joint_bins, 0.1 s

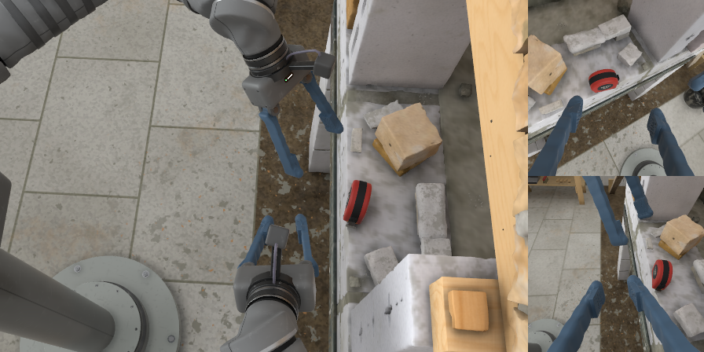R joints 78 30 -55 93 -106 85 -59, 585 19 1165, 13 77 -63, 98 -2 18, 32. L joints 92 46 -69 97 -116 90 -15, 634 156 1165, 42 -42 -80, -65 -75 6, 90. Camera 547 -218 1934, 1 39 -92, 100 -1 0

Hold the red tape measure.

123 125 129 127 117 117 153 67 119 125 133 125 123 118 153 185
